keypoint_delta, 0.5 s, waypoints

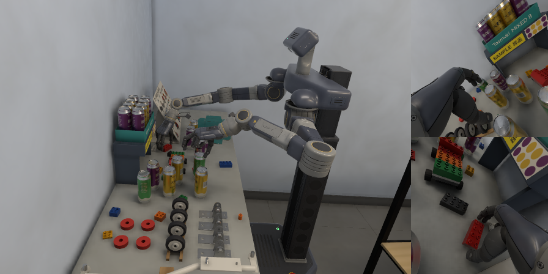R -175 723 1434, 1 100 1, -51 1 -86, 76, tips 15 1 124, 24 92 125, 7 92 125, -10 41 66, -21 39 59. L -7 533 1025, -37 93 0, 93 37 0, 73, tips 15 -3 125, 24 -91 125, 6 -91 125, -10 -40 66, -21 -39 60. Base. Camera 1568, 3 42 91, 100 -6 0

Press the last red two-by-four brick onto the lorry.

R501507499497501495503501506t500507500i500495500m500495500r500500500l500500500 L500500500496499501505502501t500500500i500500500m500499500r500500499l500500500 B500500500
